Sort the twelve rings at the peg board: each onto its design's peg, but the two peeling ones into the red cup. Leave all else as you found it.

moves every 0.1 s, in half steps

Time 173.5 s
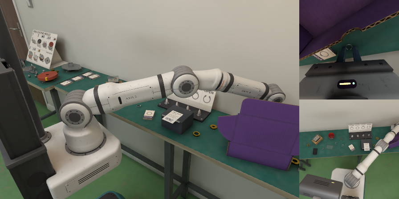C530 R628657448520596519431500572021e527581428

hold
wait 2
R500496500
R500486500
R497470500499500501500
R489460502497500503497
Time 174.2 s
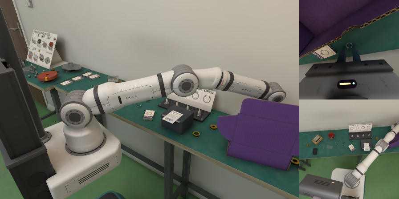C530 R628655448520596519431500572019e526579428

R470454506491502508500
R447460510485504516500
R430472515482504519497
R450488510487502512500
R479496503494500505497
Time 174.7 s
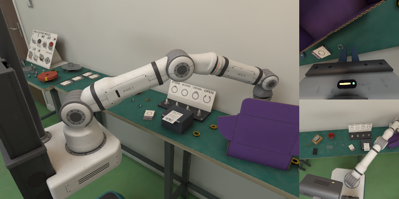C530 R616646451509599508433501574013e522566433

hold
R501500501501500501497
hold
R500500500500500500497
hold
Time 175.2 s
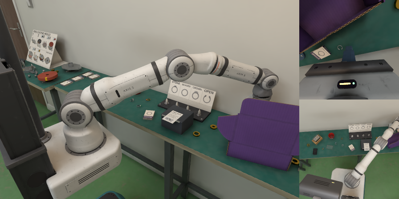C530 R616646450508599508433500574000e522567433

R500500500
hold
R500500500500500500532
R507502499501500499500
R516502497504500496500
R524504494507498493500
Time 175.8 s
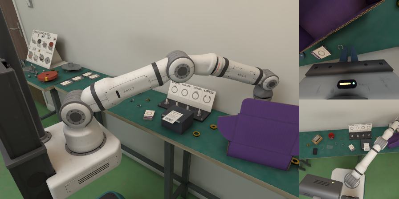C530 R618647450509599509433500574013e522568433

R527504494506498492500
R532508493508500490500
R536510492510500491500
R533516492509498492500
R529522496507498493500
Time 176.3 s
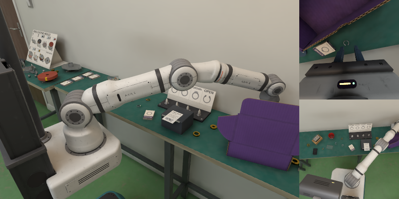C530 R626649448517597516432500573032e525575429

R518526500505500493500
R509528498
R501524499501500499500
R501520499
R501516499
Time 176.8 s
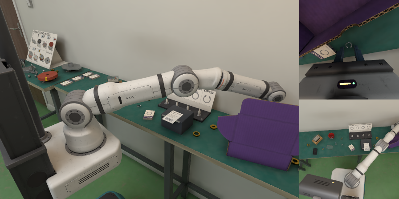C530 R628656448519596519431500573032e526581429

R500514500
hold
R500506500
hold
hold
R500506500500500500497
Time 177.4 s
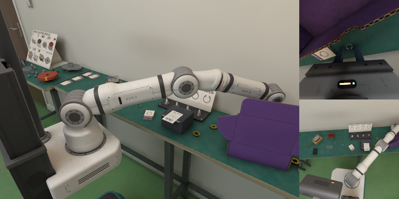C530 R629657448520596519431500573032e527582429

hold
hold
R500506500499500501497
hold
R500506500500500500497
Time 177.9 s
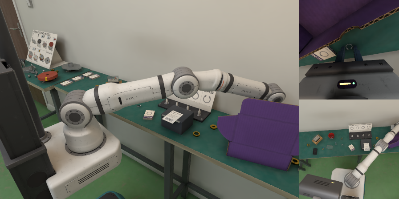C530 R628657448519596518431500573025e527582429

hold
R500506500500500500497
hold
R500506500500500500497
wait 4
R500498500
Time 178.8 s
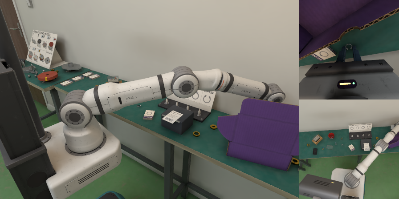C530 R628657448520596519432500573021e527581429

R500488500
R497472500499500501500
R489458502497500503500
R467456505493502507500
R442460507488506514500
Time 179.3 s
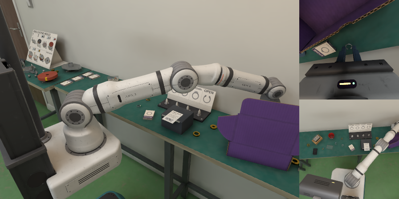C530 R626650448517597516432500573021e525574430

R419470514484506518500
R404482519482504519500
R400486526485498516500
R402486532489492512500
R411484545494484505500
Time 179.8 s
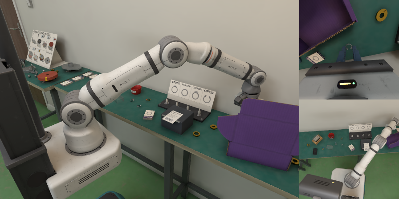C530 R602645455504600503432500574021e515553436

R419484557499478501500
R418484558500478500500
R414486551501482501500
R410488546500484503500
R411490545499482501500
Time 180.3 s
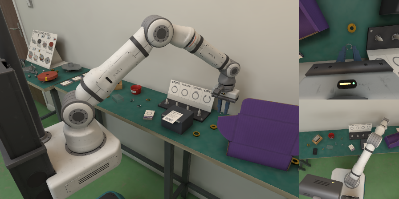C530 R580641469503600503421500561021e502537443

R417492551500482500500
R424492553506482497500
R434496546510484496500
R446504538513488494500
R463514528512492495500
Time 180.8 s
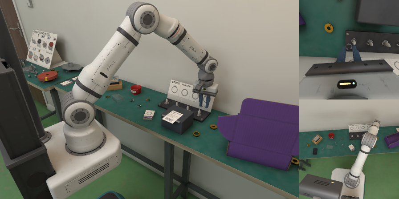C530 R561641482506599509412501548021e490527447

R481522517
R494518508503498500500
R498510504
hold
hold
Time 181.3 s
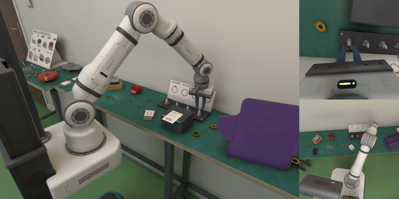C530 R559644484507599512411500546021e490527448

hold
R500502503
R501506507
R503514506
R501520501
R500522500
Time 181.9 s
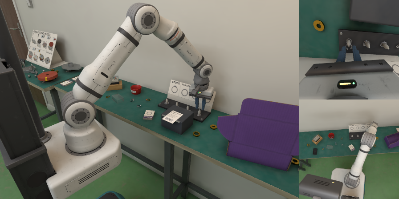C530 R559647485507599512411500546021e492529449

R499524499
R500524500
R500522500
R500518500
R499514499
